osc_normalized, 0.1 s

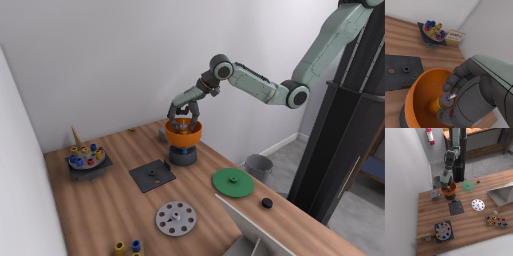R 697 -82 1018, 0 0 -100, 88 -47 0, 35, tips 19 29 149, 31 83 150, 8 83 150, -13 49 79. Base. Camera 922 596 1401, -31 -82 -48, -94 34 3

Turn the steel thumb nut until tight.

[0.001, 0.000, 0.002, -0.001, -0.001, 0.204, 0.39, 0.000, 0.000, 0.000, 0.000, 0.000, 0.000, 0.000, 0.000, 0.000, 0.000, 0.000, 0.000, 0.000, 0.000, 0.000]
